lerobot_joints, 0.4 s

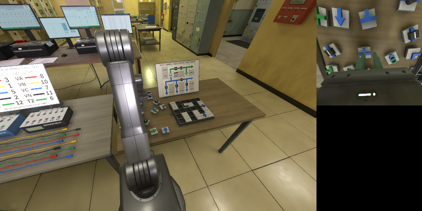R joints 0 40 89 -1 51 -8, 548 -68 879, 0 -2 -100, 15 -99 2, 23. Torso joints 422. Base. Head -16 43. Camera -89 -23 1469, 70 -20 -69, -28 -96 0
{"j1.pos": 0.0, "j2.pos": 39.6, "j3.pos": 88.9, "j4.pos": -1.2, "j5.pos": 51.4, "j6.pos": -7.7, "grip.pos": 21, "t1.pos": 422.5, "forward.pos": 0.0, "left.pos": 0.0, "turn_left.pos": 0.0, "pan.pos": -16.2, "tilt.pos": 43.4}

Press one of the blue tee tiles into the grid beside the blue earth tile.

{"j1.pos": -2.1, "j2.pos": 40.8, "j3.pos": 89.1, "j4.pos": -0.3, "j5.pos": 49.8, "j6.pos": -6.7, "grip.pos": 21, "t1.pos": 422.5, "forward.pos": 0.2, "left.pos": 0.0, "turn_left.pos": 0.0, "pan.pos": -16.2, "tilt.pos": 43.3}
